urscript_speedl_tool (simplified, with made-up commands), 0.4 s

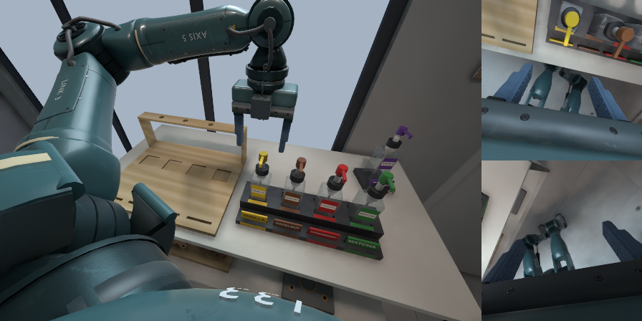R 468 186 -69, 0 100 0, 51 0 -86, 110. L 43 231 331, 0 100 0, 97 0 -26, 80. Base. Head 39 40. Camera 1337, 0 65 76, 100 0 0

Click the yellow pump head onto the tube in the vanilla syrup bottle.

halt
